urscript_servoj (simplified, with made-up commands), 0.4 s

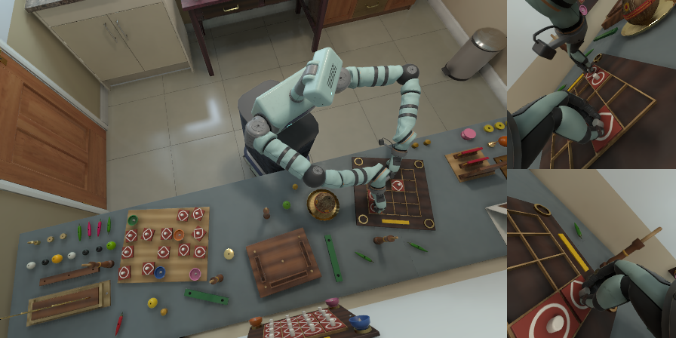R joints 112 15 -91 59 87 -94 130, 675 54 35, 9 1 -100, 90 -43 7, 7, tips 12 30 105, 21 52 107, 6 48 105. L joints 88 81 -77 109 93 -43 26, 583 215 35, 2 -3 -100, -77 64 -4, 8, tips 14 -29 105, 21 -51 106, 6 -48 105. Torso joints 111. Base. Camera 570 -483 1182, -32 15 -94, 58 81 -7
right: servoj([1.9592, 0.2689, -1.5913, 1.0368, 1.5188, -1.6361, 2.2733])
right: rq_move(232)
right: set_thumb([0.012, 0.030, 0.105])
right: set_index([0.021, 0.052, 0.107])
right: set_middle([0.006, 0.048, 0.105])
left: servoj([1.5319, 1.4101, -1.3401, 1.9081, 1.6292, -0.7586, 0.4521])
left: rq_move(230)
left: set_thumb([0.014, -0.029, 0.105])
left: set_index([0.021, -0.051, 0.106])
left: set_middle([0.006, -0.048, 0.105])
set_torso([0.111])
set_base([0.000, 0.000, 0.0000])

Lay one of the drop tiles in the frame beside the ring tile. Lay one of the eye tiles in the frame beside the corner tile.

right: servoj([2.0448, 0.3924, -1.5733, 1.1679, 1.6320, -1.7081, 2.2768])
right: rq_move(174)
right: set_thumb([0.012, 0.018, 0.105])
right: set_index([0.020, 0.061, 0.106])
right: set_middle([0.006, 0.060, 0.105])
left: servoj([1.6554, 1.3990, -1.3132, 1.9010, 1.7343, -0.9096, 0.5471])
left: rq_move(173)
left: set_thumb([0.013, -0.019, 0.105])
left: set_index([0.021, -0.062, 0.106])
left: set_middle([0.006, -0.060, 0.105])
set_base([0.000, 0.000, 0.0005])
